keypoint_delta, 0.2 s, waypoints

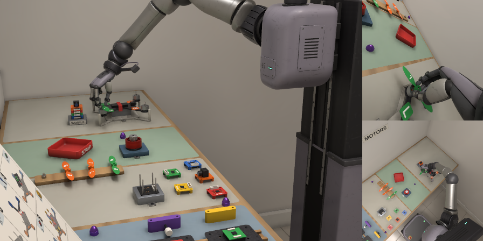R -272 450 1571, 0 100 0, -80 0 -61, 9, tips 13 28 104, 20 50 105, 5 48 105, -9 36 47. Base. Camera 523, 0 31 95, 100 1 0

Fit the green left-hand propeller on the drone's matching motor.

R499505501504500502497500497t500498500i500502500m501502500r500499500 B500500500
